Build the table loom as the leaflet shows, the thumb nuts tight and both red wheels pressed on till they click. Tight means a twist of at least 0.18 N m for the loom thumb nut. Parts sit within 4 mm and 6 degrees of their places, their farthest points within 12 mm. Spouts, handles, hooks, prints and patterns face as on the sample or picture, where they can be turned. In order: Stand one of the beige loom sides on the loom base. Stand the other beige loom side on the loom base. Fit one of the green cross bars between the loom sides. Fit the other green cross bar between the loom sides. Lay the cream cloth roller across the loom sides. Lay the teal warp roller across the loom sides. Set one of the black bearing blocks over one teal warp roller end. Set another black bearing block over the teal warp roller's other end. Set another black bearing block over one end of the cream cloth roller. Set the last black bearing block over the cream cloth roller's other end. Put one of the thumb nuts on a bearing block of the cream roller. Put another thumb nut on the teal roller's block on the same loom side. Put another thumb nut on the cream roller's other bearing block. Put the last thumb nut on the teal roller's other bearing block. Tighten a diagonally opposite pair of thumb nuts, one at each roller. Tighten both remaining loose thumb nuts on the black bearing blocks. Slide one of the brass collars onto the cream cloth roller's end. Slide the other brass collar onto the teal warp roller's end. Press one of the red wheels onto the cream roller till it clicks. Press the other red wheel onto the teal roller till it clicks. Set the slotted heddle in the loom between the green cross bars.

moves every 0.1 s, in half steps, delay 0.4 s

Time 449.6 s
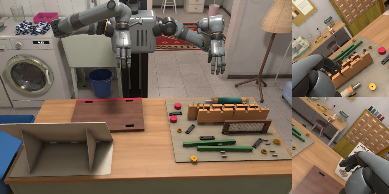C537 R479631508500600499505499400096t517487622i529606624m506607625r482607621e392609547 L589649525500600500496500600096t517513622i529394623m506393625r482393621e604659616

hold
R500494500 L500494500
R500482500e500482500 L500482500e500482500
R500466500e500466500 L500466500e500466502
R500454502e500456500 L500454502e500456498
R500450502e502456500 L500450502e503454496
R500456500e500460500 L500456500e500458498
R500460500e500460500 L500458500e500460498
R500462500e500460500 L498462500e500462500
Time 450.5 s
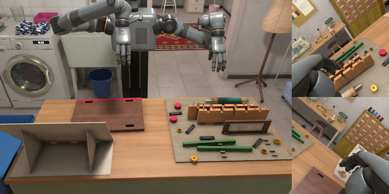C537 R479625508500600499505499400096t517487622i529606624m506607625r482607621e392605547 L589644524500600500496500600096t517513622i529394623m506393625r482393621e604654616

R500466500e498464500 L498466500e500464502
R500476502e498470500 L500478500e497472508
hold
L500500500
hold
